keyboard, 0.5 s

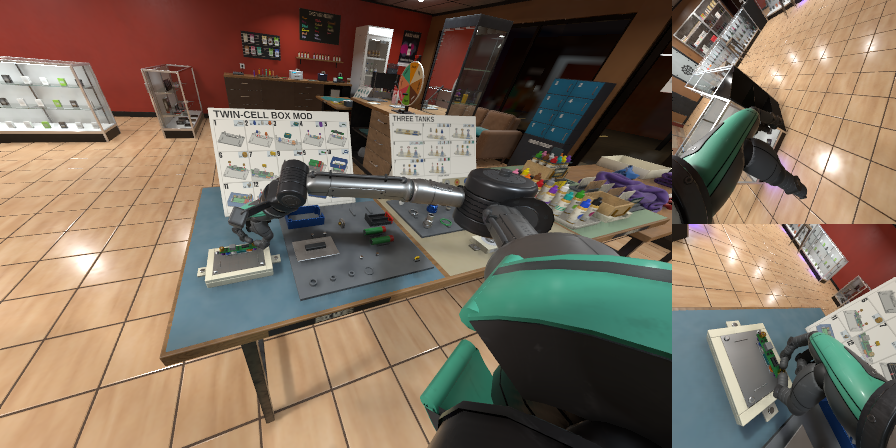R -158 364 400, -3 100 4, -84 -5 55, 0, tips 18 35 106, 23 54 108, 6 46 62, -10 43 56, -22 42 51. L -543 101 -4, 0 100 0, 95 0 -31, 96, tips 15 12 123, 21 -106 124, 4 -106 125, -13 -107 122, -28 -104 102. Base. Head -40 30. Camera 399, 5 59 81, 100 -9 0

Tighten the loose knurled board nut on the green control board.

R> d1 r1 e1 thumb 1 1 -1 index 0 0 -1 ring 0 0 -1
